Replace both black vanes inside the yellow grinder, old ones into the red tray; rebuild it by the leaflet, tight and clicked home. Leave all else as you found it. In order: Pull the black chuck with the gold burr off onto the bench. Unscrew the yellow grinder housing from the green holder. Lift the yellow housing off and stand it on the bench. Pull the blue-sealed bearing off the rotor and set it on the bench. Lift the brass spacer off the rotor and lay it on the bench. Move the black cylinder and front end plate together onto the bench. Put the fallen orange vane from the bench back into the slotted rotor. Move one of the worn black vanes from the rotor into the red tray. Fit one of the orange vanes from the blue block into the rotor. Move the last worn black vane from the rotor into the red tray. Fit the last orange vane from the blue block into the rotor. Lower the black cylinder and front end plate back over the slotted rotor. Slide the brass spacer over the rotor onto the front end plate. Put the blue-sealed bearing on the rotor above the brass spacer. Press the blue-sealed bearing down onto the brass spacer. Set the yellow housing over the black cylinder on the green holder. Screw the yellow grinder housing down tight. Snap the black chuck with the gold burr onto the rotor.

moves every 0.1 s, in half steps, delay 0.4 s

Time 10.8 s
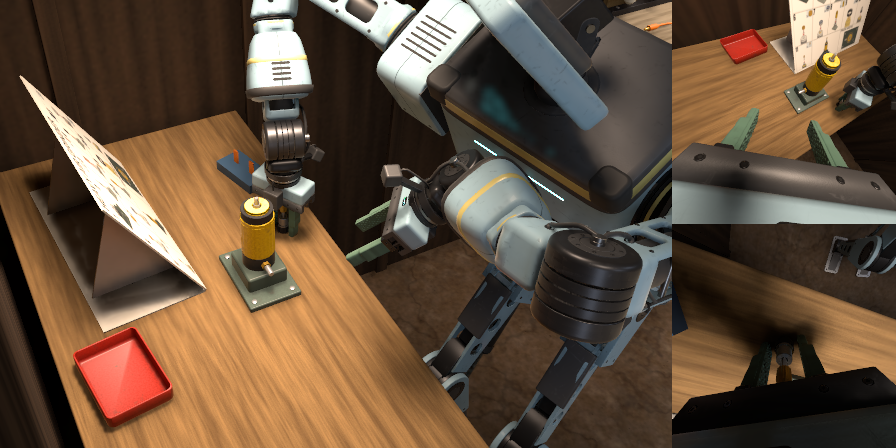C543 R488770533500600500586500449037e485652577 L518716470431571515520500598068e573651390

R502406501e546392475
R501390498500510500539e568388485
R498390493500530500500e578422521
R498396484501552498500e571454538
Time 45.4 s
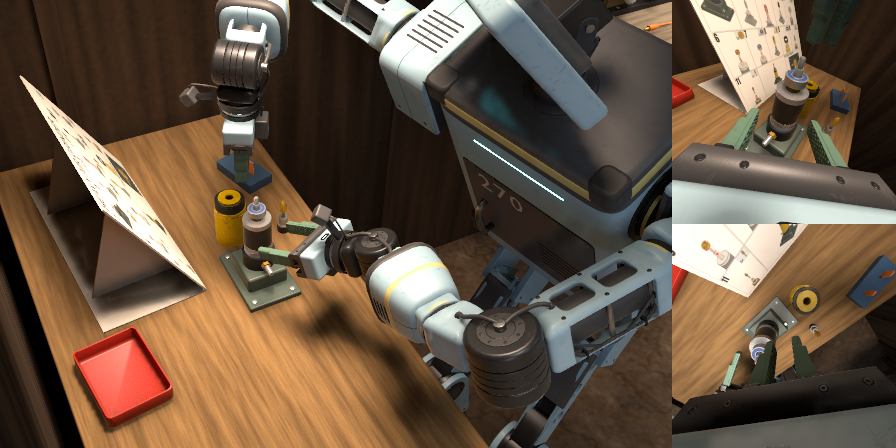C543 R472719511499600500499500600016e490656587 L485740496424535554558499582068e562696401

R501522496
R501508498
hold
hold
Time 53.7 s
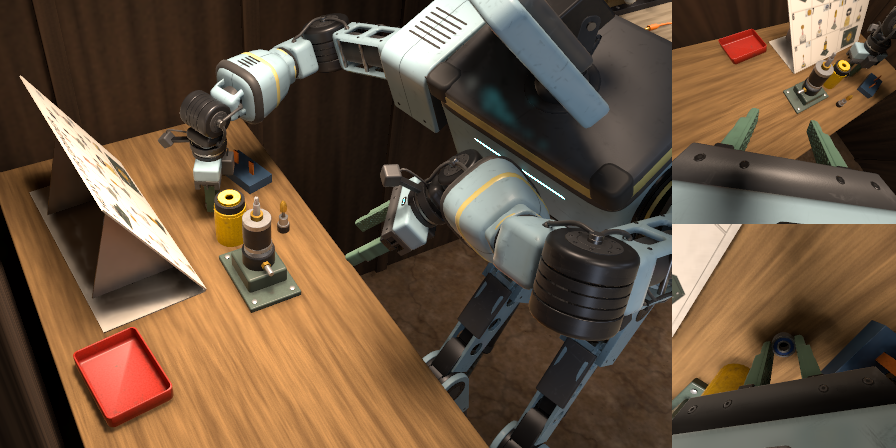C543 R451769549500600500500500600031e507705601 L518716470431571515521500598068e572651391

R500506500498500499514
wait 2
L500498500
R500496500
R500478500
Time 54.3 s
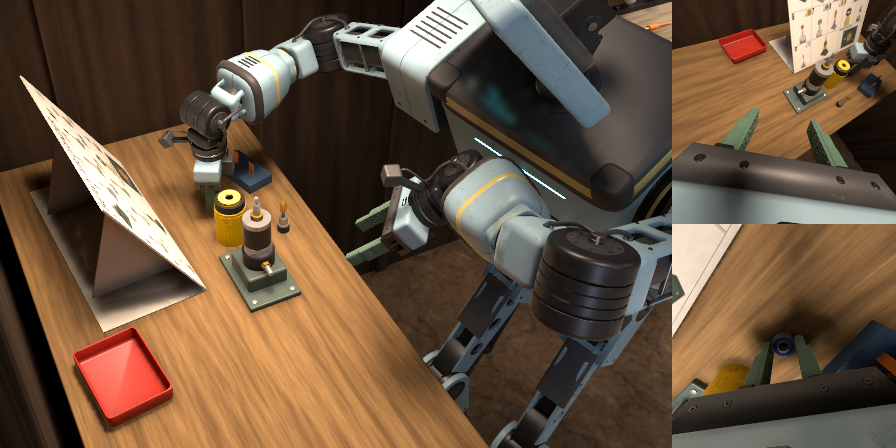C543 R451770549500600500500500600037e507706601 L518716470431571515521500598068e572651391

R501454498
R505426493
R508408490500498500493
R512400481
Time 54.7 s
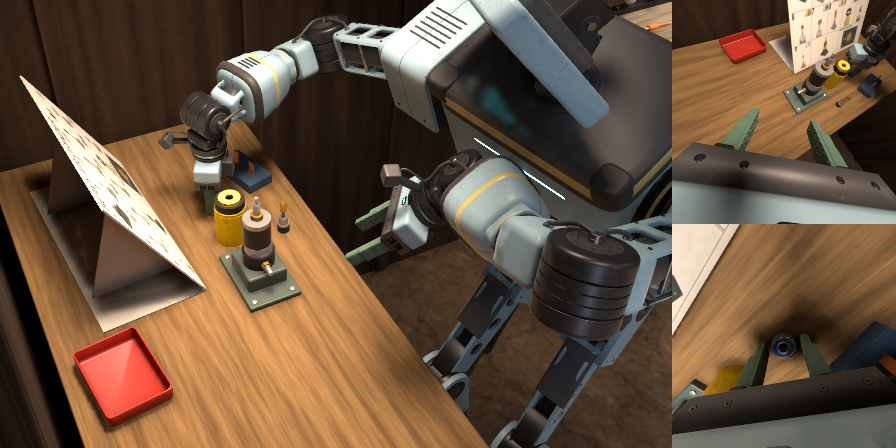C543 R451770549500600500500500600045e507706601 L518716470431571515521500598068e572651391

R518402470501498498500
R522406459
R525412452500498500500
R531418441500496500500
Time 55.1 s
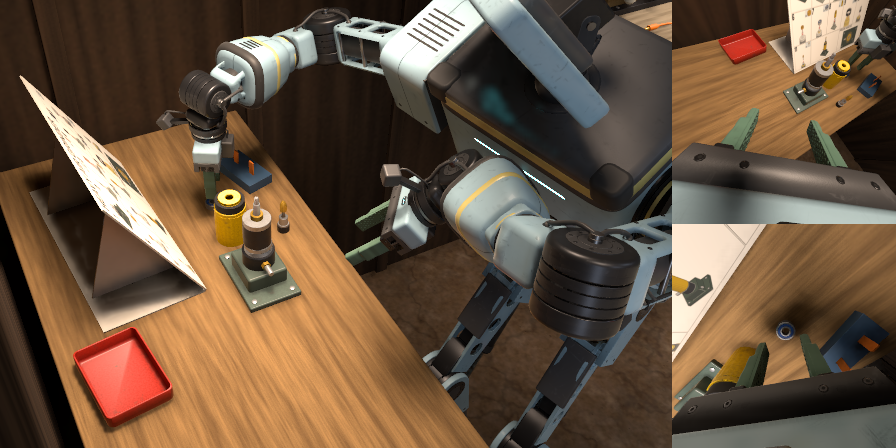C543 R452755547500600500499500600039e507702602 L518716470431571515521500598068e572651391

R537426431500496500500
R544432420500496500500
R546440413500496500500e466372459
R548454409e471376446
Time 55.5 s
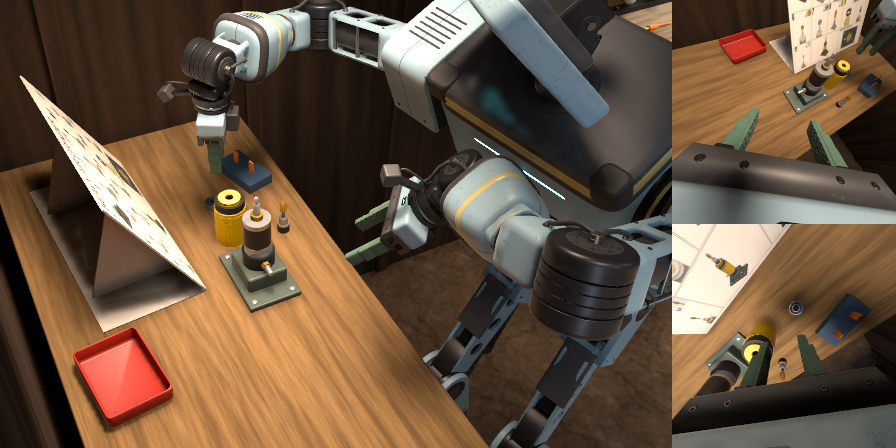C543 R456735539500600500498500600038e501693601 L518716470431571515521500598068e572651391

R550470408498496499500
R546486413
R540506425498496499500
R527528446
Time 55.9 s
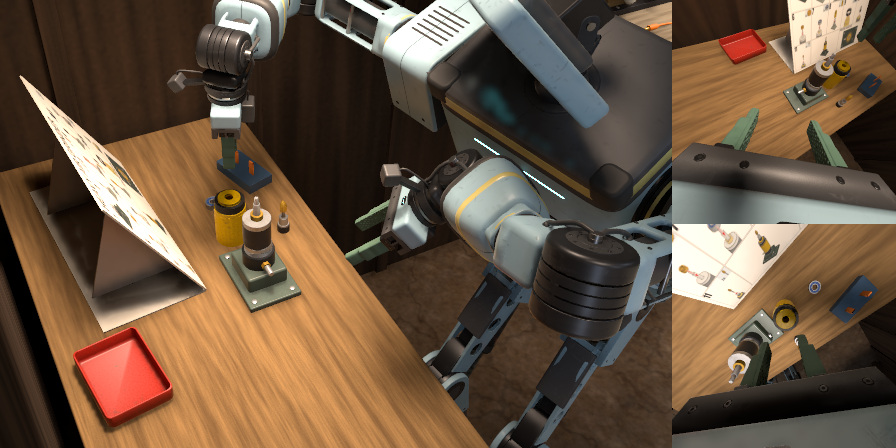C543 R465720523499600501495499600038e494668595 L518716470431571515521500598068e572651391

R515548467498498499500
R505562487
R500564496
R498550499
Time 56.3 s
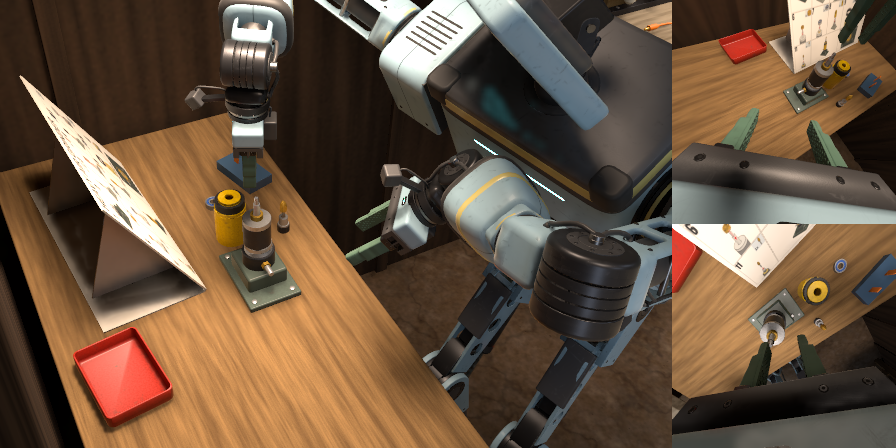C543 R476717505500600501493499600038e489648580 L518716470431571515521500598068e572651391

R500532500
R500516500
hold
hold
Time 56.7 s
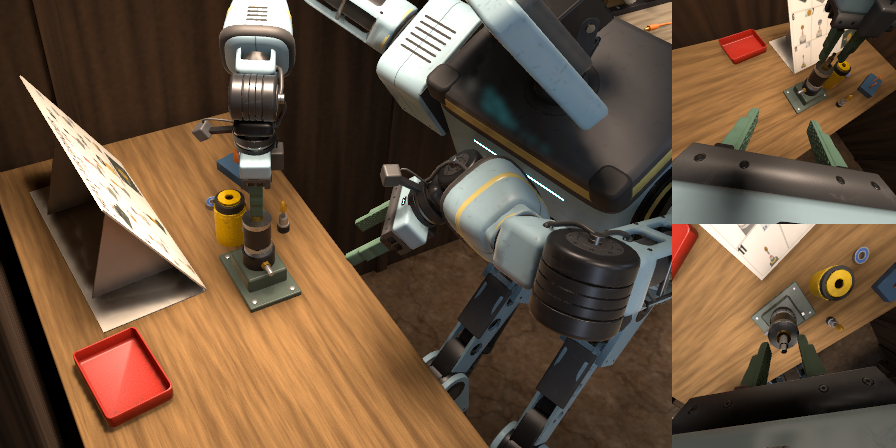C543 R478729501500600501492499600038e485647573 L518716470431571515521500598068e572651391

R500500500500500500462
hold
hold
hold
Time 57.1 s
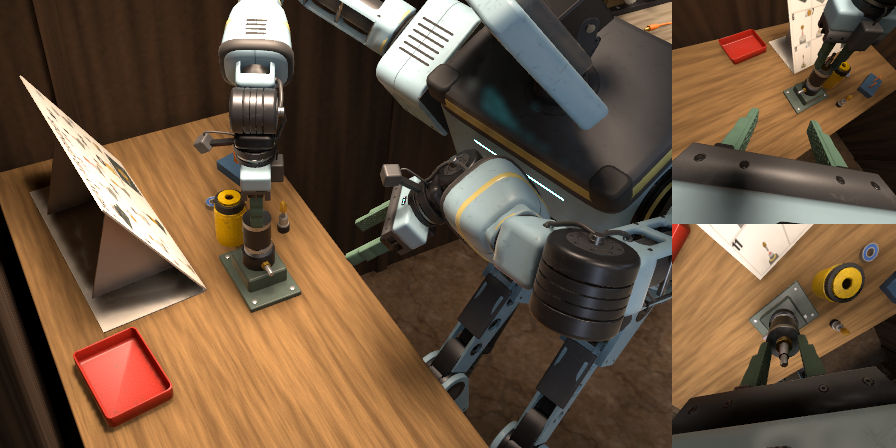C543 R478733501500600500492500600038e484649572 L518716470431571515521500598068e572651391

hold
hold
R500476500
R500450500
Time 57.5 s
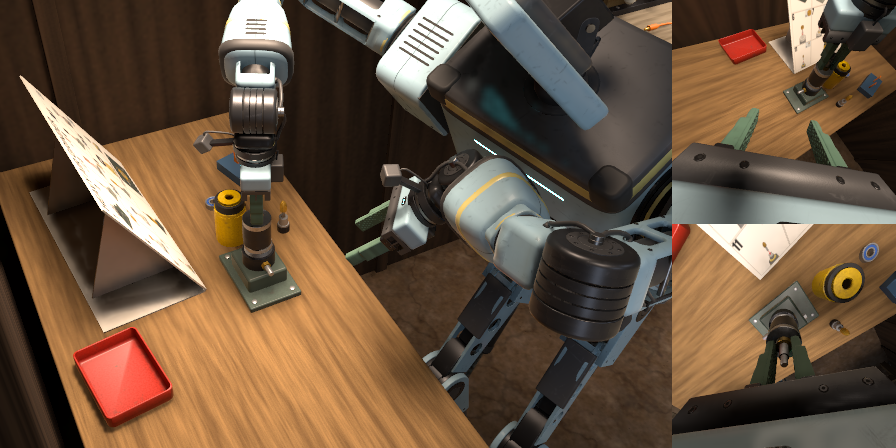C543 R478733501500600500492500600021e484649572 L518716470431571515521500598068e572651391

R501434503
R501434509
R499456530
R498484555
R497512574e521584579
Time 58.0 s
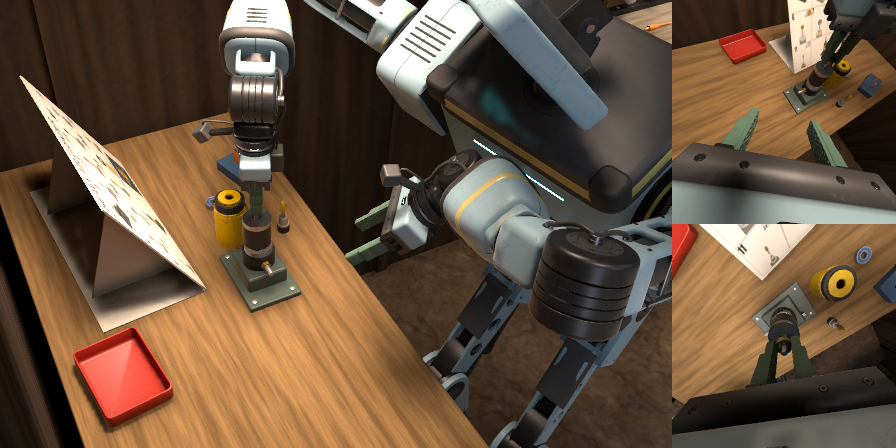C543 R478726501500600500492500600021e485647573 L518716470431571515521500598068e572651391

R495530584
R496542582
R499548570
R499550564e544654536
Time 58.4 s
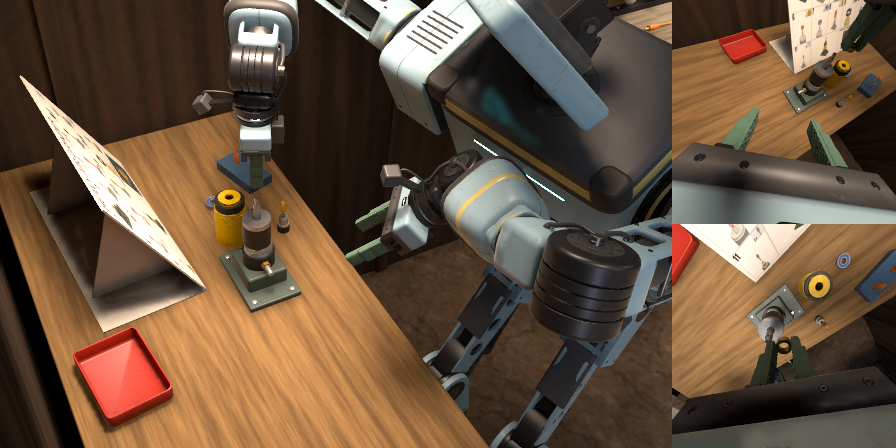C543 R477719509500600500492500600021e490650582 L518716470431571515521500598068e572651391

R500556566e559628531
R498570577e576608531
R498584578503500499500e586588533
R497594569e579544535
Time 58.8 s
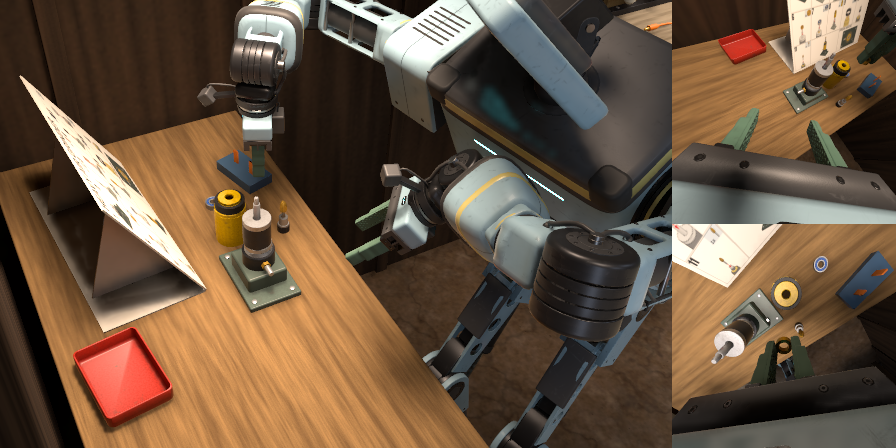C543 R477727525500600499491501600021e496680598 L518716470431571515521500598068e572651391

R496596554e562506533
R498596540e543500521
R499592525
R499576513
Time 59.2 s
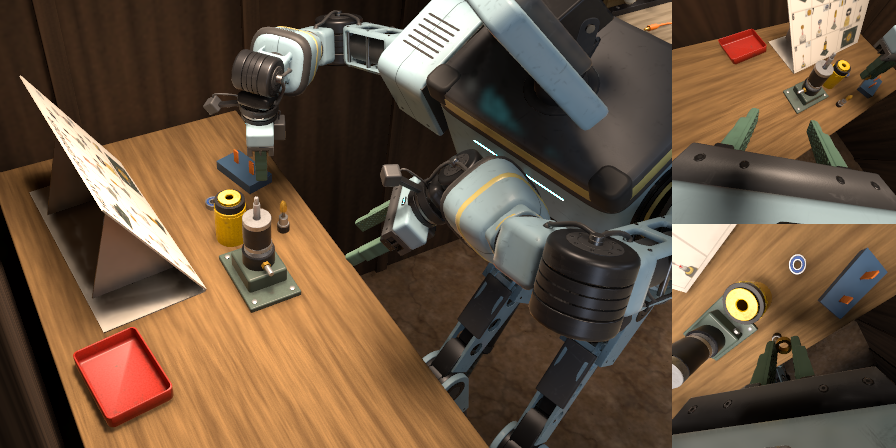C543 R476743540500600499491501600021e512705605 L518716470431571515521500598068e572651391

R500556504
R501538503
R500524500
hold
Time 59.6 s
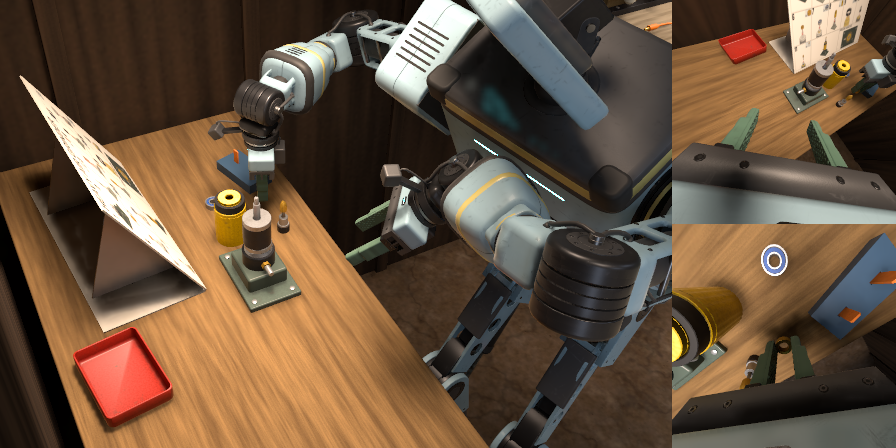C543 R476763548500600500491500600021e522707609 L518716470431571515521500598068e572651391

R500508500
hold
hold
R500508500500502500514
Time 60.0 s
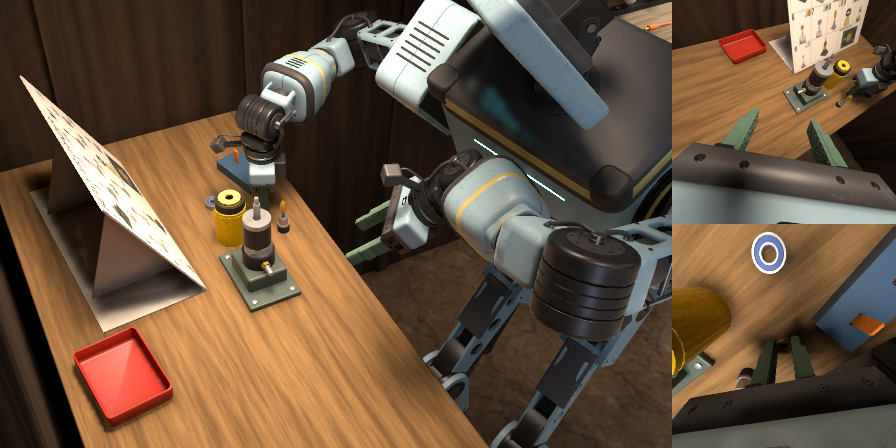C543 R476770548500600500491500600021e523708609 L518716470431570515521500598068e572651391

hold
R498506499500500500500
hold
R498498499500500500532
R499478497
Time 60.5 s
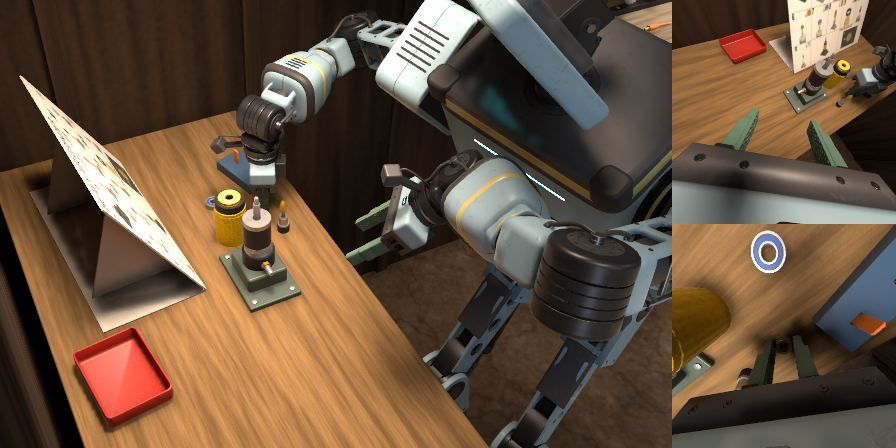C543 R476770548500600500492500600032e523708609 L518716470431571515521500598068e572651391

R500452496
R502424488
R502408479
R500402466
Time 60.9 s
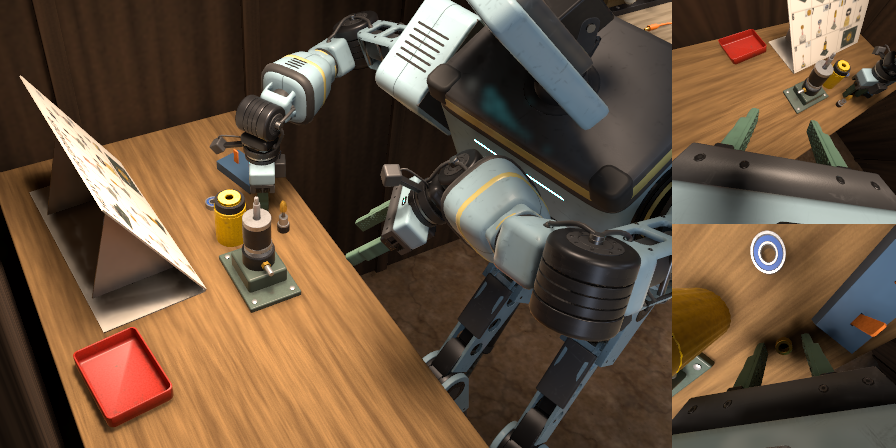C543 R476770548500600500491500600056e523708609 L518716470431571515521500598068e572651391

R501402453
R501402441
R501406430500500500500
R502410422
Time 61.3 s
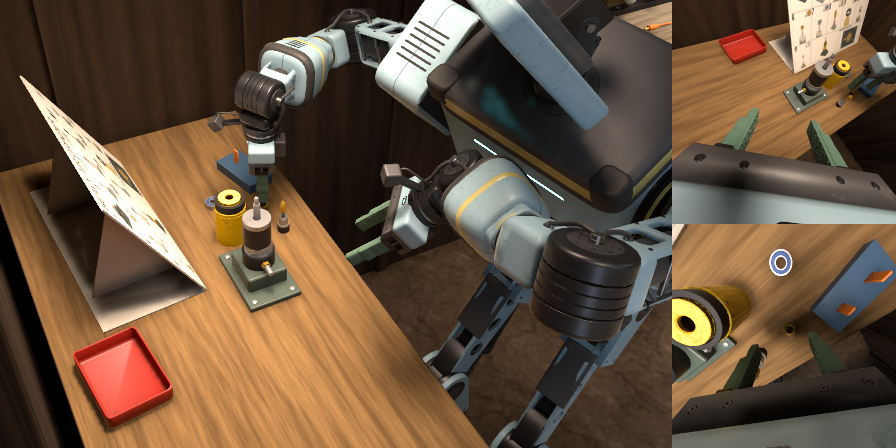C543 R476753545500600500491500600066e520706609 L518716470431571515521500598068e572651391

R503420420
R502434417
R502450417
R502468422e461408434
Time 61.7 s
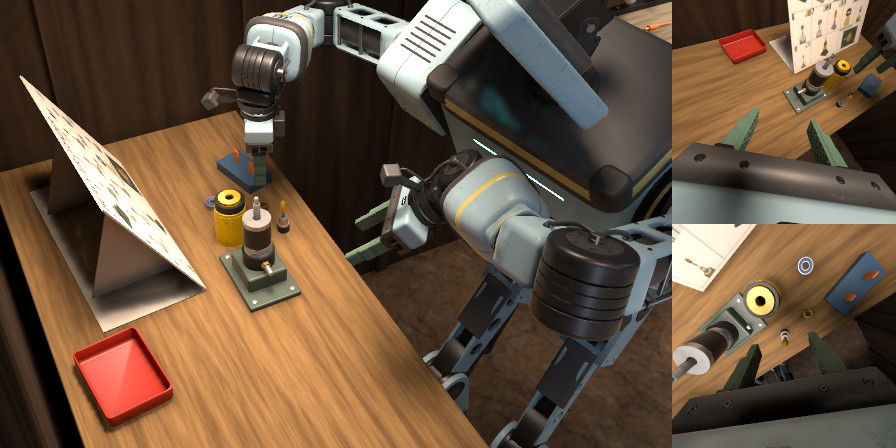C543 R477732531500600500491500600066e505693604 L518716470431571515521500598068e572651391

R501490430
R501516442
R498536454
R499556470
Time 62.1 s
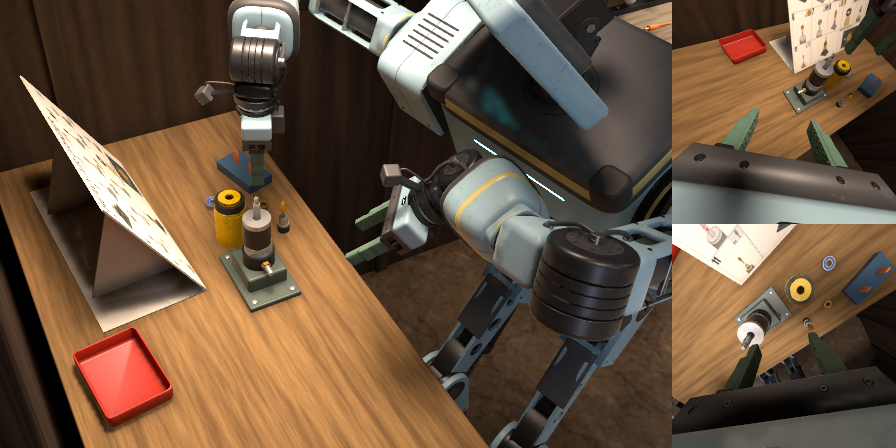C543 R477719514500600501492499600066e491666592 L518716470431571515521500598068e572651391

R498568482
R500570494
R500564500
R500546500
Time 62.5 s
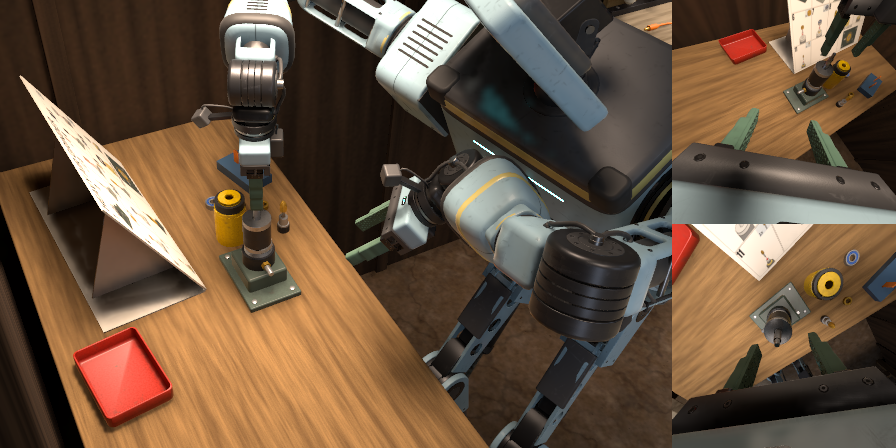C543 R478724502500600501492499600066e485655579 L518716470431571515521500598068e572651391

R500528500499500502460
R500512500499500502460
R500504500500500500460
R500500500500500500490
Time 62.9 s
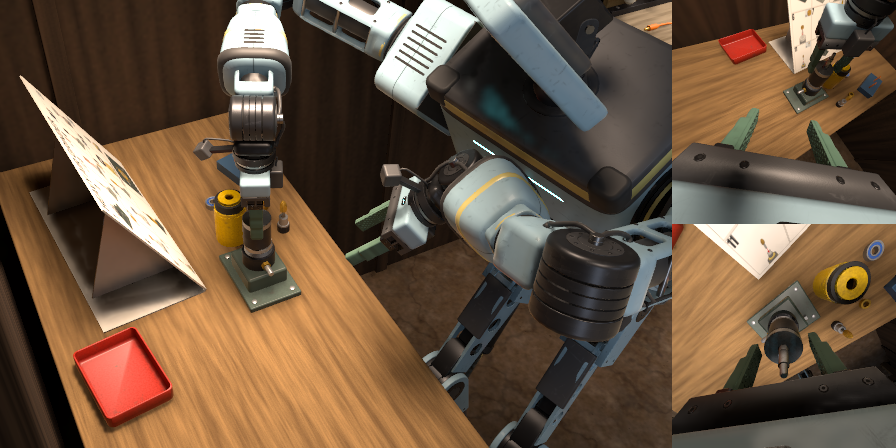C543 R478738501501600501492500600066e482657574 L518716470431571515521500598068e572651391

R500496500500500500490
R500480500500500500490
R500464500
R500456500e507498516
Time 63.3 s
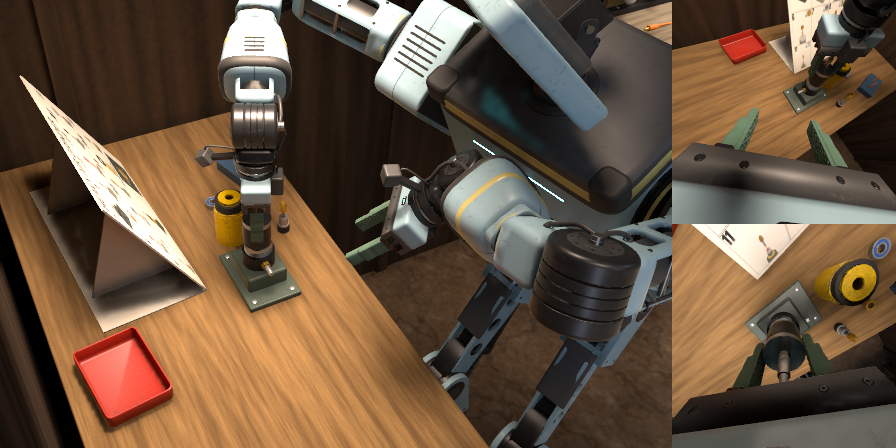C543 R478740501500600500492500600050e481657573 L518716470431571515521500598068e572651391

R500464500e505500510
R500480500e502498505
Re501498503
hold
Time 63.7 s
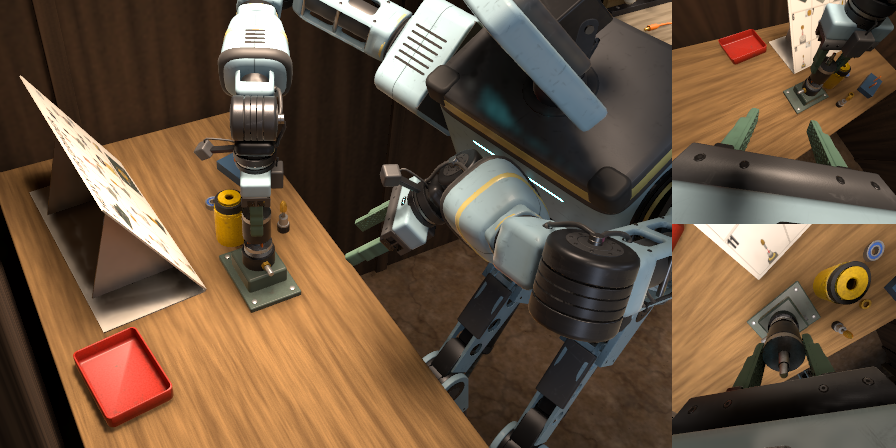C543 R478736501500600500492500600050e482657574 L518716470431571515521500598068e572651391

hold
R500474500
R500448500
R500426500
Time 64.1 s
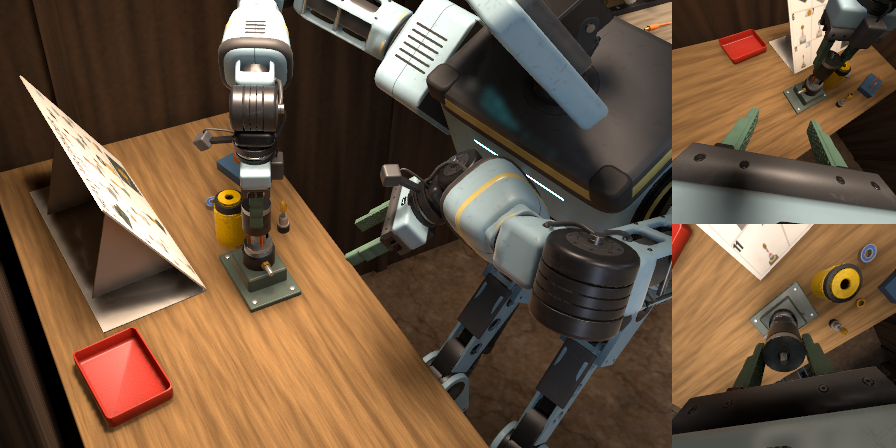C543 R478732501500600500492500600050e483657575 L518716470431571515521500598068e572651391

R501418503
R495426507500506500500
R486444514500516500500
R465474529500528500500
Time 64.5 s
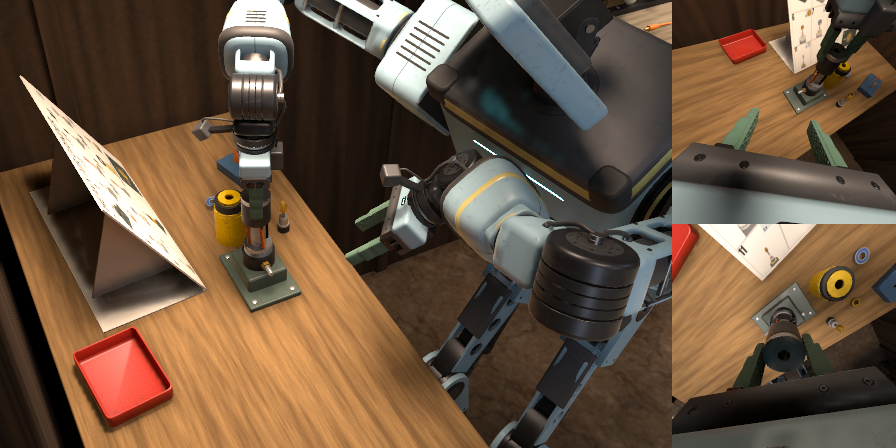C543 R478725501500600500492500600050e484655576 L518716470431571515521500598068e572651391

R446500546500536500500
R432524560501542498500
R425542566500544500500
R426560564500542500500
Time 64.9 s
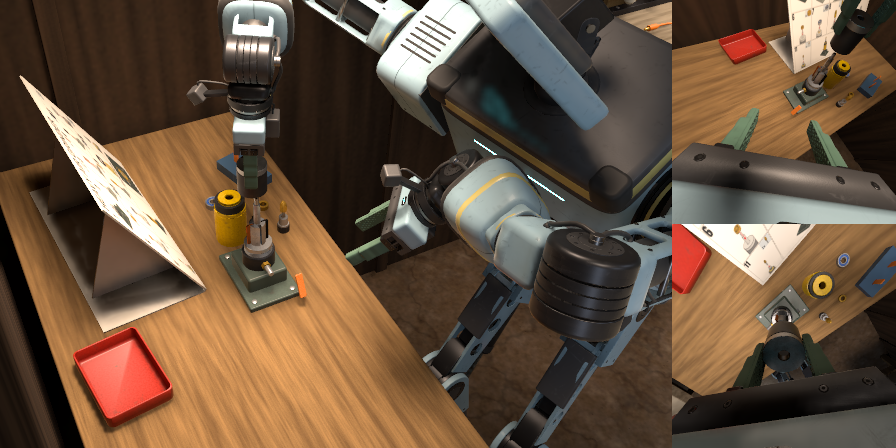C543 R475711503500600500500500600050e487652579 L518716470431571515521500598068e572651391

R430570559500538500500
R439578552499534502500
R449584544501530503500
R458590535502526501500e496524500
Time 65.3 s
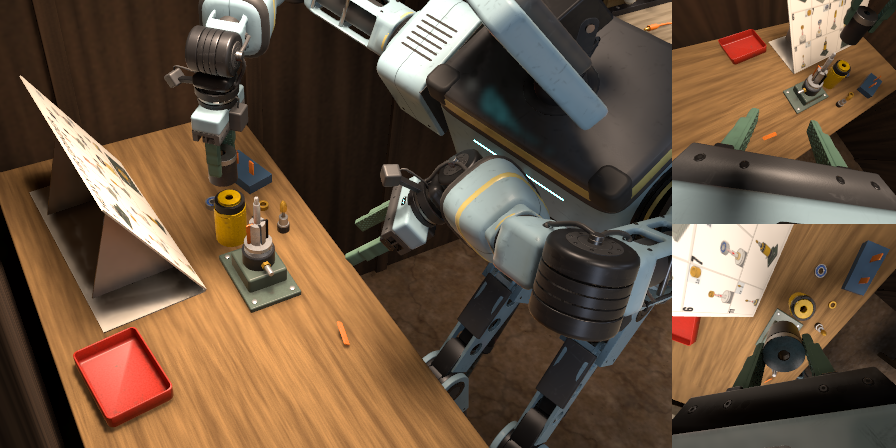C543 R460718516500600500531500595050e489660587 L518716470431571515521500598068e572651391

R466596528500522500500
R476596519499518502500
R483592511499514502500
R492576503499508502500
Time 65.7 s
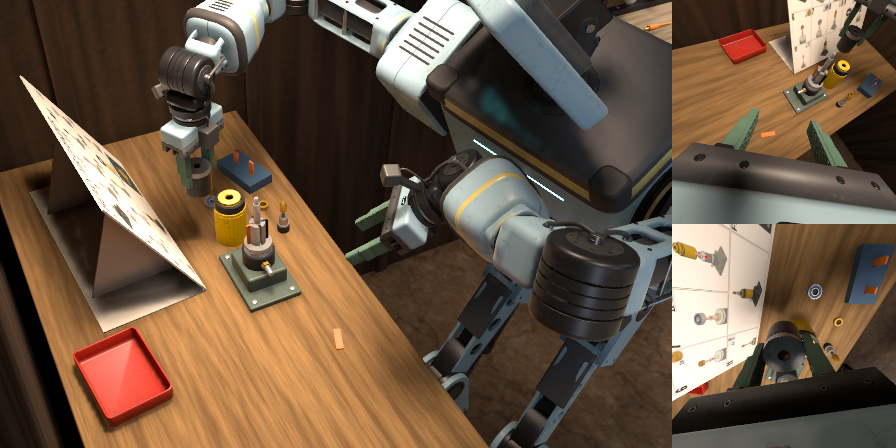C543 R448735527500600500553500585050e490668590 L518716470431571515521500598068e572651391

R498556499500504500500
R501536498
R501522498
R501510498
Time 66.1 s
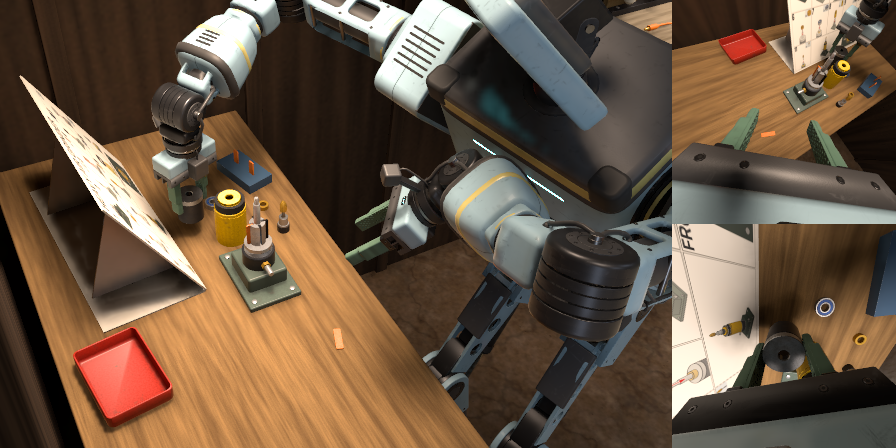C543 R443756531500600500564500577050e487670587 L518716470431571515521500598068e572651391

hold
R500500500
hold
R500502500500500500514
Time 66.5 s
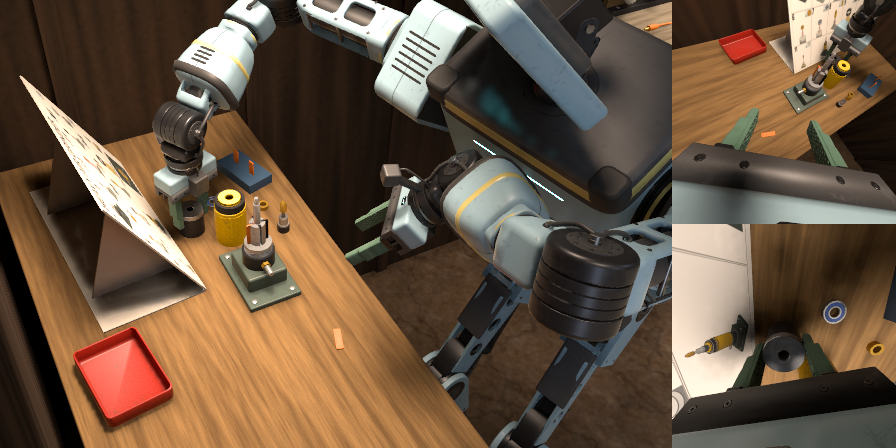C543 R443764530500600500565500576050e485670584 L518716470431571515521500598068e572651391

hold
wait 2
R500498500
R500482500
R502462501
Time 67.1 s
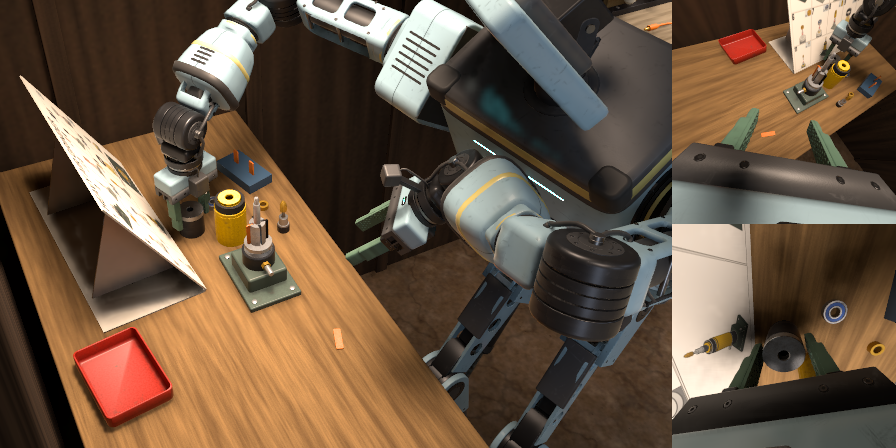C543 R443764530501600500564500576063e484670583 L518716470431571515521500598068e572651391

R502438501
R502420501
R500412500
R500416500
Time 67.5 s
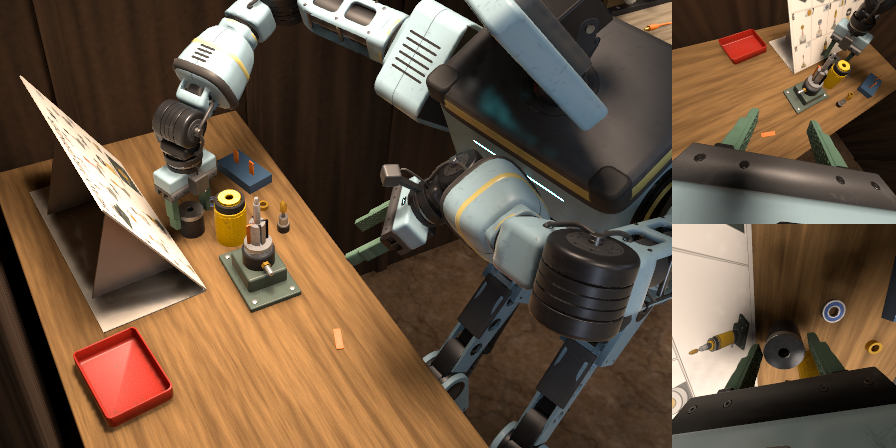C543 R443761530500600500564500576064e485670584 L518716470431571515521500598068e572651391

R500434500
R502456501e505504508
R502480501
hold
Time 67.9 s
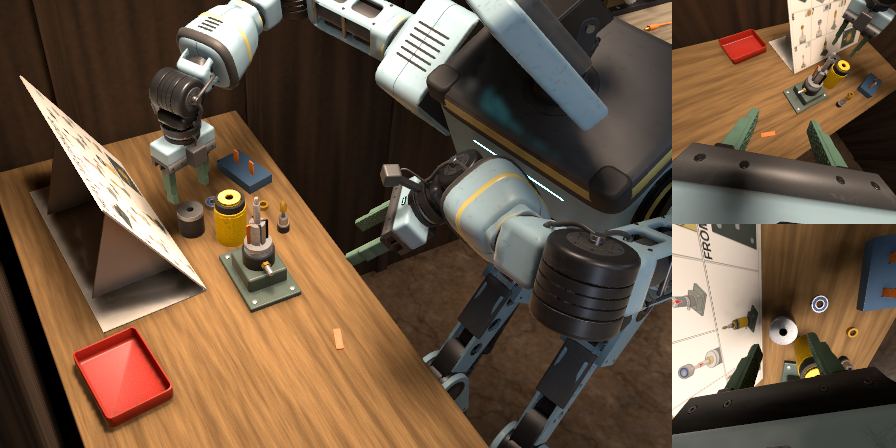C543 R443744530500600500564500576064e489670589 L518716470431571515521500598068e572651391

R498500499
hold
B500501501
B500504504
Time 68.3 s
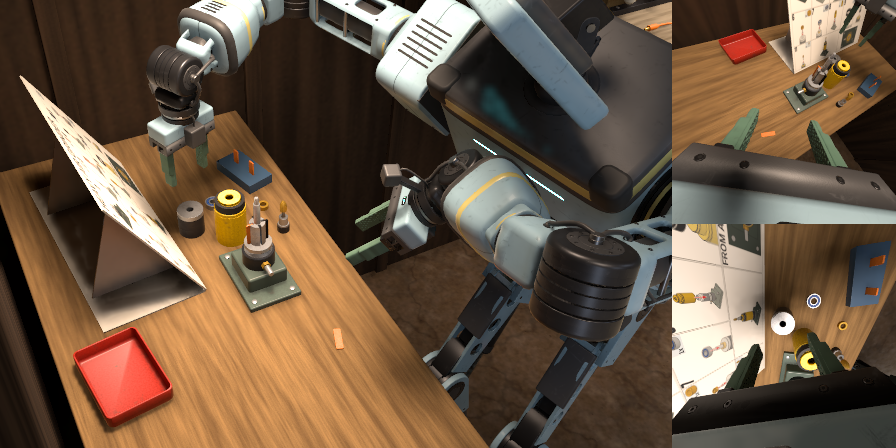C543 R443736531500600500564500577064e490670591 L518716470431571515521500598068e572651391

B499508510
B497514517
B495520524
B494525530
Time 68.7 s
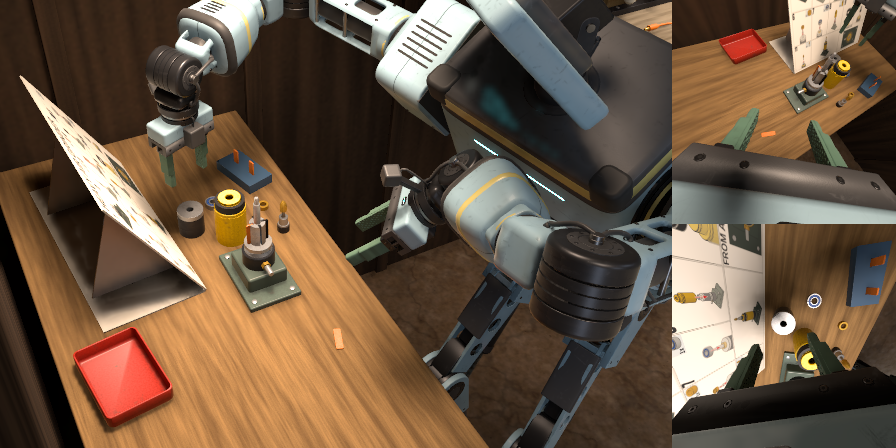C543 R443736530500600500564500577064e490670591 L518716470431571515521500598068e572651391

B493529535
B492533539
B491534541
B491535542
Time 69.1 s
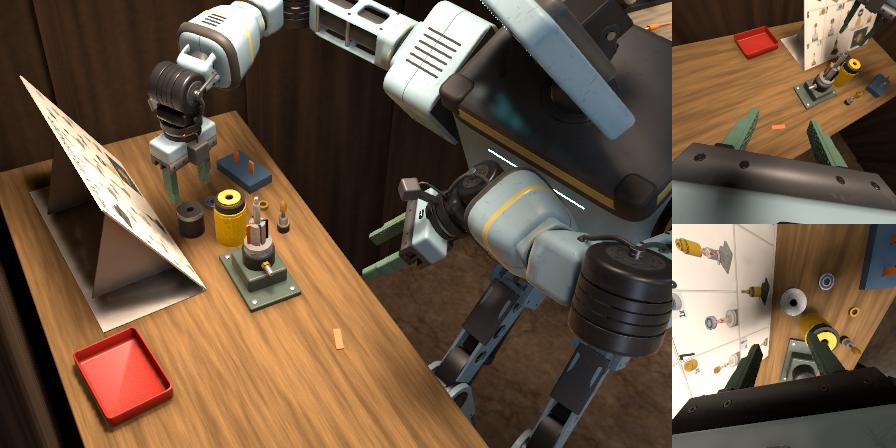C543 R447736516500600500560500580064e490670581 L525716461430571511515500599068e582651386

B491535543
B491534542
B492532539
B493529535
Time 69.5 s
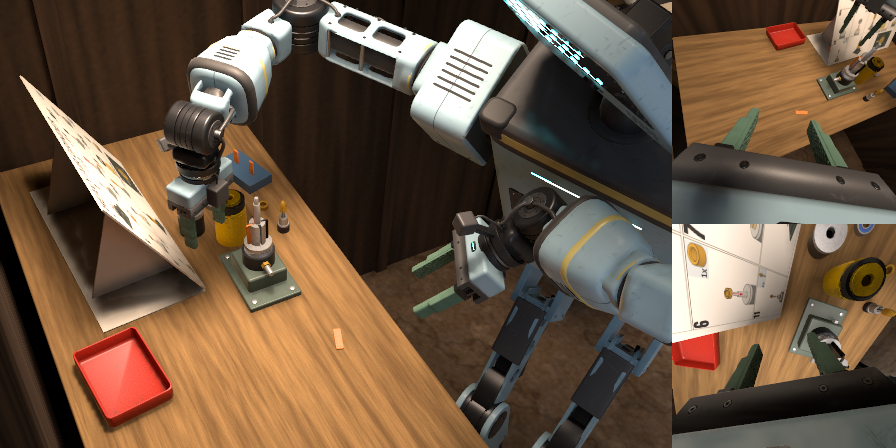C543 R458736489500600500550500587064e493670560 L543716443429571502503500600068e606651375

B494525530
B495520525
B496515518
B498509511
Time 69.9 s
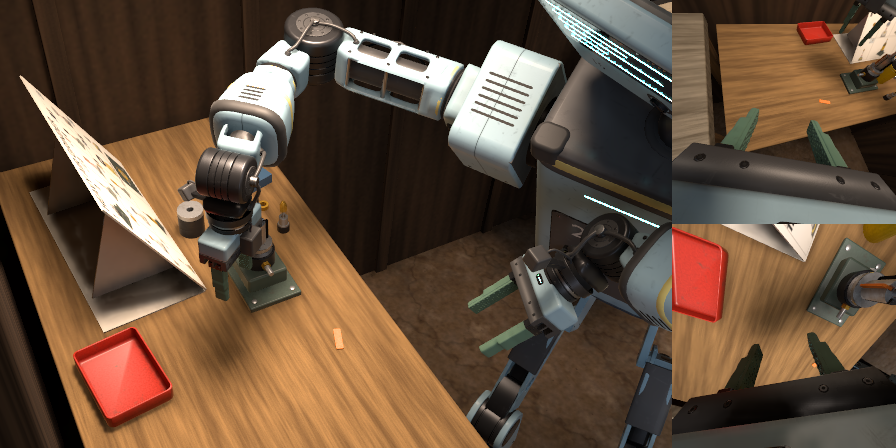C543 R473736462500600500539500592064e499670536 L562716427429570494491500600068e634651368

hold
hold
hold
hold
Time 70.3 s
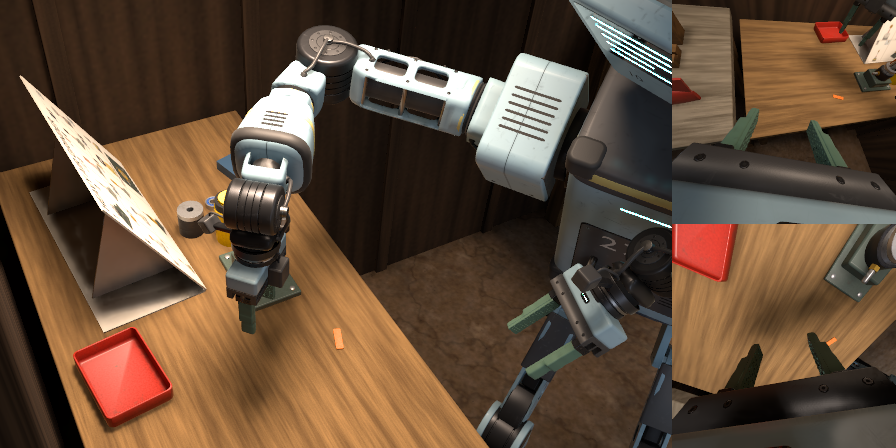C543 R482736448500600500532500595064e504670522 L574716419430570489484500599068e652651365

hold
hold
hold
R499500504500502500500
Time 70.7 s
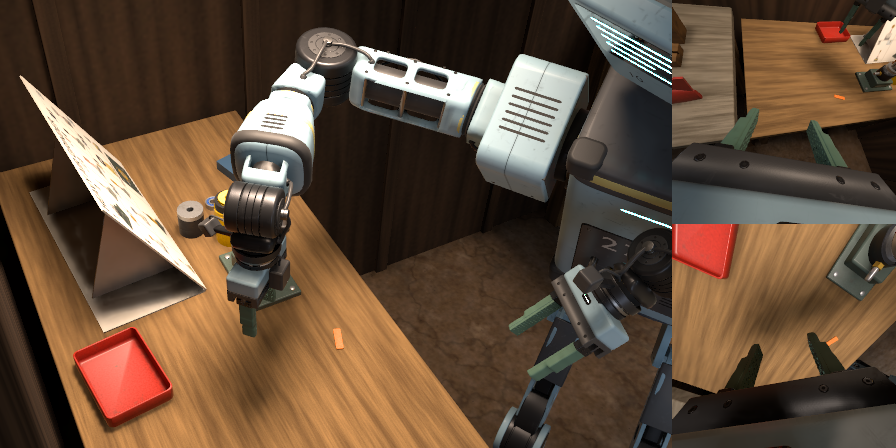C543 R482736448500600500532500595064e504670521 L574716419430571489484500599068e654651364

R499494519500516500500
R497488542500532500500
R492480572500546500500
R491476595500552500460
